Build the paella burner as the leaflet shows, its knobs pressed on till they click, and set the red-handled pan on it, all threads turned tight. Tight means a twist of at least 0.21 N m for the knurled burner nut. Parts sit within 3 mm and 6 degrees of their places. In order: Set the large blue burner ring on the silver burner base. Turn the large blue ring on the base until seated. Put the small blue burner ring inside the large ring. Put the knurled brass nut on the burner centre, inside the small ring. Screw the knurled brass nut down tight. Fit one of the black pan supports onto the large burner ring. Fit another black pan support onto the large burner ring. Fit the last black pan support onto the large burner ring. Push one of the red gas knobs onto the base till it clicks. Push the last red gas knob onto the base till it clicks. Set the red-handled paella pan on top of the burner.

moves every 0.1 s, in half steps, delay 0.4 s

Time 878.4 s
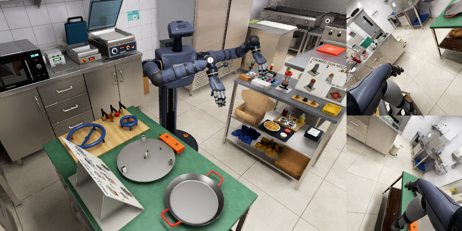C535 R561664522500600500537500407096t515488623i521606624m504606625r487607622l472604602e475641544 L645659603500600500463500593096t515512623i521394624m504394625r487393622l472396602e640655692

L498498500 B518498420
B518498421
B517498423
B516498426
B516498431
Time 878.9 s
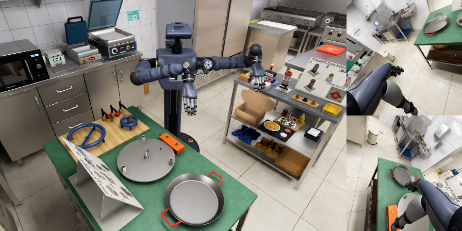C535 R520664502500600500508500400096t515488623i521606624m504606625r487607622l472604602e444641548 L623659554500600500492500600096t515512623i521394624m504394625r487393622l472396602e646654641

B515499436
B513499442
B511499448
B509499456
L503500503 B507499465
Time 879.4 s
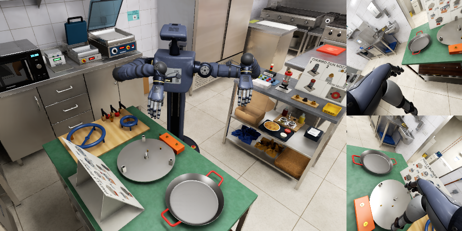C535 R478664495500600500480500402096t515488623i521606624m504606625r487607622l472604602e417641560 L592659517500600500520500598096t515512623i521394624m504394625r487393622l472396602e637654594

R503498501 B506499474
R504498501 B504499483
L503498501
R504500500 L503498503
R503498503
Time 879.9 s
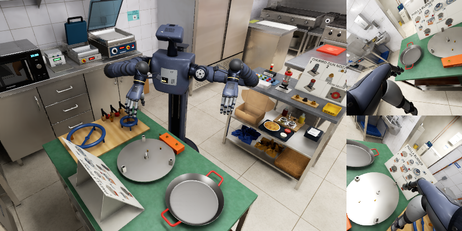C535 R455664496500600500466500406096t515488623i521606624m504606625r487607622l472604602e406641569 L572659501500600500534500594096t515512623i521394624m504394625r487393622l472396602e628655572

hold
hold
hold
hold
hold
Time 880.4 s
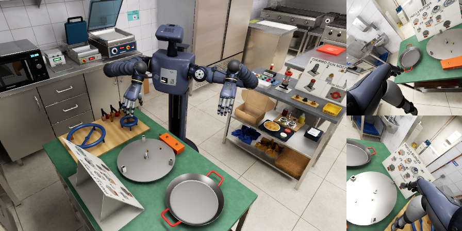C535 R453664496500600500465500406096t515488623i521606624m504606625r487607622l472604602e404641571 L569659500500600500535500594096t515512623i521394624m504394625r487393622l472396602e626656568

R477510502500506500500t500503501i500497501m500497500r500497500l500498501 B500500500
R449522502500514500500t500511501i500489501m500488500r500488500l500491504
R418536503500520500500t500512501i500489501m500488500r500488500
R399542504500524500500t500512500i500488500m500488500r500489500
R389548506500528500500t500511500i500489500m500488500r500488500l501493503
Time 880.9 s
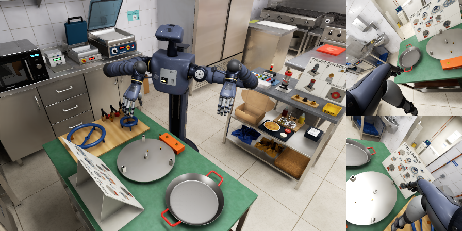C535 R452664496500600500464500407096t515488623i521606624m504606625r487607622l472604602e404641571 L569659499500600500536500593096t515512623i521394624m504394625r487393622l472396602e626656568

R389548506500530500500t500512500i500489500m500488500r500488500l501486503
R388548504500530500500t500513500i500489500m500488500r500488500l500481502
R386550505500528500500t500511500i500489500m500488500r500488500l500486501
R386550505500528500500t500502500i500498500m500499500r500495500l500497500
R387548507500528500500t501517498i500491499m500495499r500495500l500499500
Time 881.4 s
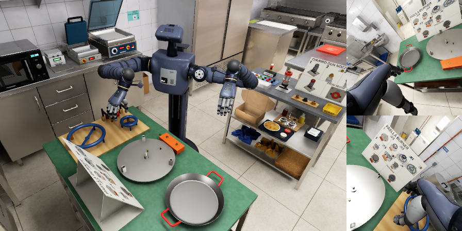C535 R425676497500600500442500418063t515507624i521585626m504586625r488586622l473590608e390648579 L569659499500600500536500593096t515512623i521394624m504394625r487393622l472396602e626656568

R387548507500530500500t500503500i500496500m500497500l500499500
R389548506500530500500t500502500e481528522
R388550504499528503500t501512497i500492498m500495499
R388550504499528503500t500498500i500501500m500499500
R387548507500530500500i500502500
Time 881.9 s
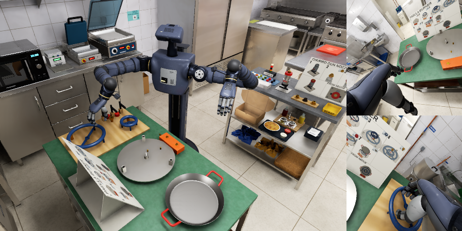C535 R397688499501600500424501435038t515522624i521574625m504576625r488575622l472577609e382653587 L569659499500600500536500593096t515512623i521394624m504394625r487393622l472396602e626656568

R389548506500530500500
R393548504498528501500
R401544503499526503500
R422534504501520502500
R448524503501514502500
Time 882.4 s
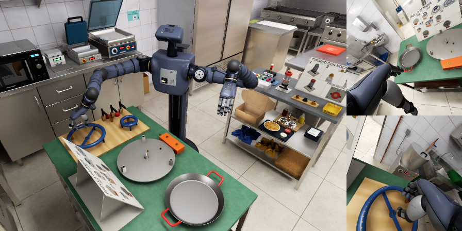C535 R363703500501600500408501461036t515521624i521573625m504573625r488574622l472576609e379661591 L569659499500600500535500593096t515512623i521394624m504394625r487393622l472396602e626655568

R474510499
R493502498498502501500
hold
hold
hold
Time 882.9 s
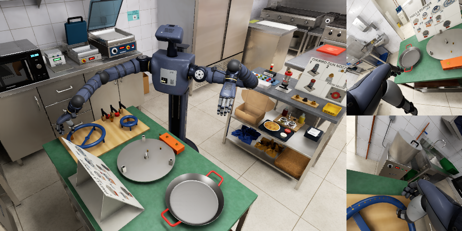C535 R345711501500600501403500476038t515520624i521573625m504573625r488574622l472576609e382663588 L569659499500600500536500593096t515512623i521394624m504394625r487393622l472396602e626655568

L499502498501500502500
L497508493500500504500
L496516484501500508500
L493524475501498515500e496534489
L485534467503498518500e490550480
R500500500 L478542459502500523500e484556476
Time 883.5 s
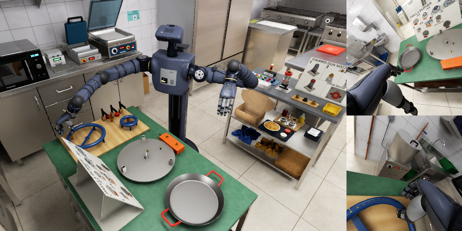C535 R344711501500600500403500476038t515520624i521573625m504573625r488574622l472576609e382663587 L569659499500600500535500593096t515512623i521394624m504394625r487393622l472396602e626656568

L465550453504502526500e479560472
L452556446504502528500e469566463
L433560442504504528500e460570457
L410562442504506528500e449568449
L386562443502508529500e436566443
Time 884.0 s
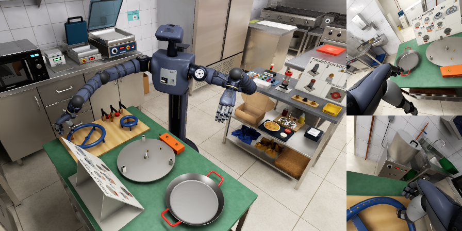C535 R345711501500600500403500476038t515520624i521573625m504573625r488574622l472576609e382663587 L565667492485599502535503594096t515512623i521394624m504394625r487393622l472396602e624665564

L362558446502512527500e423560439
L337552455500516523500e411548435
L316542467497518520500e400538433
L299530482494520517500e392526434
L285518503492524512500e382510436
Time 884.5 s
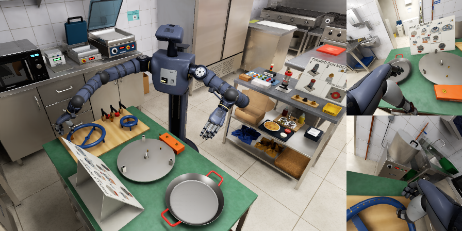C535 R345711501500600500403500476038t515520624i521573625m504573625r488574622l472576609e382663587 L543683477460591508538508592096t515512623i521394624m504394625r487393622l472396602e611683551

L279506522488526509500e377496442
L280498541483526506500e376482449
L288492555478528504500e375472458
L300486570474528499500e377462468
L317484580471526498500e382452476
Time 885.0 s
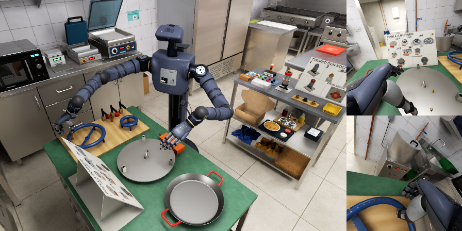C535 R345711501500600500403500476038t515520624i521573625m504573625r488574622l472576609e382663587 L486693471448584517555519581096t515512623i521394624m504394625r487393622l472396602e576691529

L335484584471526496500e391448488
L357486584469524497500e400446495
L377488583469522497500e413450503
L398492575471520496500e422454508
L416494566473518495500e434458512
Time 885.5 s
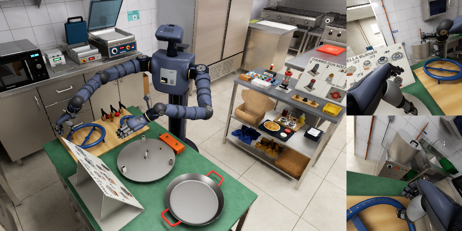C535 R344711501500600500403500476038t515520624i521573625m504573625r488574622l472576609e382663587 L436691485451586513573532561096t515512623i521394624m504394625r487393622l472396602e549683522

L432496558475516497500e443462513
L449496545478514500500e457472512
L463498533485510499500e468478510
L478498521489506500500e477484507
L489498511
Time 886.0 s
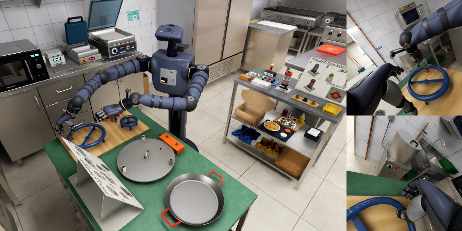C535 R344711501500600500403500476038t515520624i521573625m504573625r488574622l472576609e382663587 L405689506457590498584541534096t515512623i521394624m504394625r487393622l472396602e525669523

hold
hold
L503524501t500497501i500503501m500503500r500503500l500502501
L503552501t500489501i500511501m500512500r500512500l500509504
L501578502t500488501i500511501m500512500r500512500
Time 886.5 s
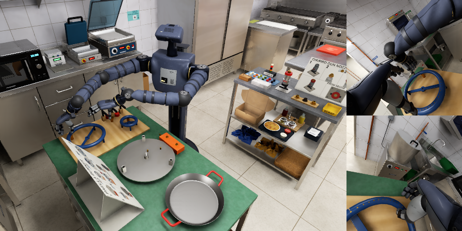C535 R344711501500600500403500476038t515520624i521573625m504573625r488574622l472576609e382663587 L395688513457590489587544521096t515512623i521394624m504394625r487393622l472396602e517663525

L501590502t500488500i500512500m500512500r500512500
L501580502499500498500t500489500i500511500m500512500r500512500l501507503e501540508
L501556502t500488500i500511500m500512500r500512500l501514503e500524506
L501526502t500487500i500511500m500512500r500512500l500519503
L503510501t500489500i500511500m500512500r500512500l500514501
